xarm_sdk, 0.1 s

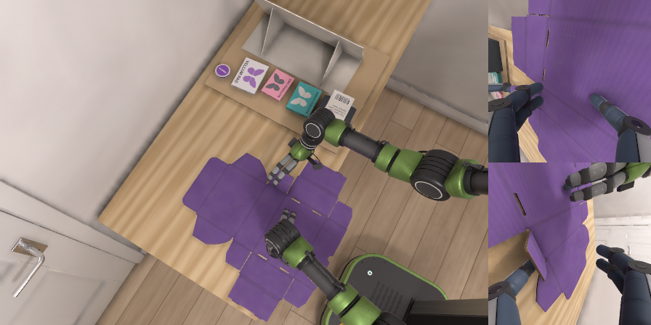R 664 -127 881, 22 83 -52, 12 50 86, 86, tips 0 -55 145, 12 48 147, -12 48 147. L 572 -3 842, 9 -58 -81, -12 80 -58, 71, tips 0 41 146, 12 -47 147, -12 -47 147. Base. Camera 556 268 2144, 17 -29 -94, -86 -50 0
right.set_servo_cartesian([663.9, -127.3, 880.8, 121.1, 0.4, 165.4])
right.set_gripper_position(578)
right.move_thumb(0.0, -55.2, 145.2)
right.move_index(11.5, 47.7, 147.0)
right.move_middle(-11.5, 47.7, 147.0)
left.set_servo_cartesian([572.0, -2.9, 841.9, -144.4, 0.1, -171.5])
left.set_gripper_position(477)
left.move_thumb(0.0, 40.5, 145.6)
left.move_index(11.5, -47.3, 147.0)
left.move_middle(-11.5, -47.3, 147.0)
base.move(0.0, 0.0, 0.0)

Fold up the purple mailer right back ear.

right.set_servo_cartesian([665.8, -86.2, 888.8, 130.3, -0.1, 170.0])
right.set_gripper_position(552)
right.move_thumb(0.0, -50.7, 146.2)
right.move_index(11.5, 48.9, 146.8)
right.move_middle(-11.5, 48.9, 146.8)
left.set_servo_cartesian([570.1, -5.7, 824.9, -142.1, 0.1, -171.8])
left.set_gripper_position(701)
left.move_thumb(0.0, 72.7, 142.6)
left.move_index(11.5, -47.7, 147.0)
left.move_middle(-11.5, -47.7, 147.0)
base.move(0.0, 0.2, 0.0)
